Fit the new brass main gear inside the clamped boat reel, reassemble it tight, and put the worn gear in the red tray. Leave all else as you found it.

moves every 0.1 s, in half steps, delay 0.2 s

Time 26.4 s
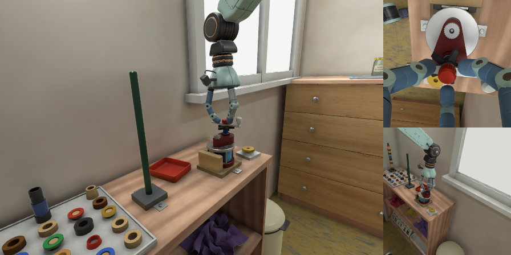C516 R524535391503600492466508594030t500477647i519511647m480512647e567427336

Rt500505500i495497500m505497500
Rt500505500i495497500m505497500
Rt500503499i496498498m504498498
Rt500510495i486493492m513493492
Rt500517491i478488485m521488486
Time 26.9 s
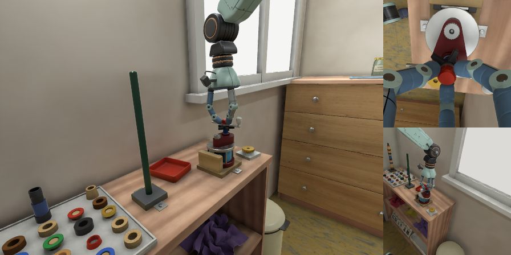C516 R524535391503600492466508594019t500483647i515508647m485509647e567427336

Rt500519489i475487483m523487484
R500498500500498500500t500518490
R500498500500486500500i476489484m523486484
R500498500500472500500
R500498500500464500500
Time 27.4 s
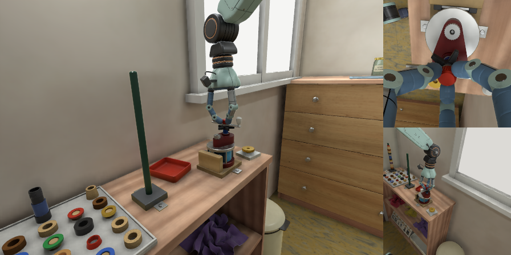C516 R524535390503600492464508593015t500485646i514506646m486508646e567427336

R500498500500464500500t500516491i478489485m522488485
R500498500500464500500
R501498502500464500500i480486486m524490485
R501498502500464500500
R501498502500464500500t500517490i480484484m526492484
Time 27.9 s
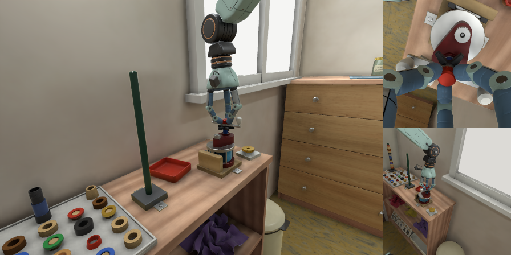C516 R524535390506600494436508577015t500485645i511510645m484505646e567428336

R501498502500464500500t500520488i477481481m530491481
R501498502500464500500t500522486i475479478m533490477
R501498502500464500500t500523486i473478477m534489476
R500498500500462500500
R500498500501464502500
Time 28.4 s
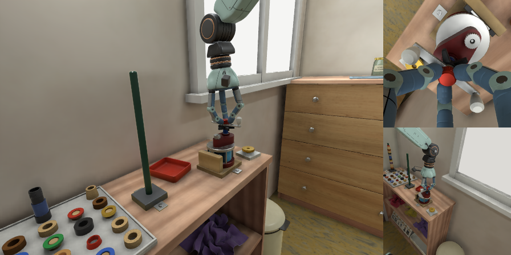C516 R525535390508600496415509551014t500486645i512510645m485505645e566428335

R500498500501468502500t500520488i476479479m531491479
R498498501500480500500t500515492i482482486m526495486
hold
R500498500500498500500t500518490i478481483m529493483
R500498500t500521487i475480479m531492479
